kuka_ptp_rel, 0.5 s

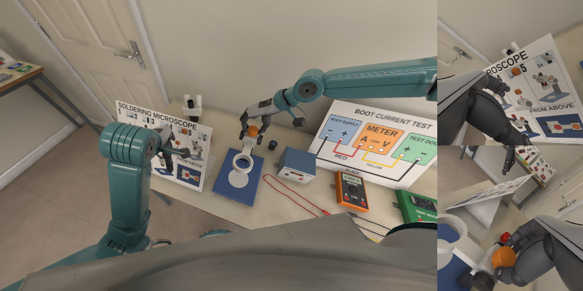R joints 110 56 -123 110 100 -31 -16, 457 -196 231, 0 0 -100, 49 87 0, 32, tips 15 22 124, 21 70 125, 4 69 125. L joints 20 -3 -29 134 -14 -115 21, 398 99 243, 0 0 -100, -100 0 0, 96, tips 15 12 123, 21 -106 124, 4 -106 125. Torso joints 361. Base. Camera 122 -12 646, 56 -9 -82, -16 -99 0

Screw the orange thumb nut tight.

R: PTP_REL {A1 -9.33, A2 -2.62, A3 11.95, A4 -11.14, A5 20.26, A6 -15.37, A7 -38.66}
R: GRIP(51.6)
R: SET_thumb({thumb_x 0.0, thumb_y -10.5, thumb_z 0.3})
R: SET_index({index_x -0.1, index_y 9.7, index_z 0.1})
R: SET_middle({middle_x -0.1, middle_y 9.9, middle_z 0.6})
L: PTP_REL {A1 0.01, A2 0.01, A3 0.05, A4 -0.02, A5 0.04, A6 0.02, A7 -0.02}
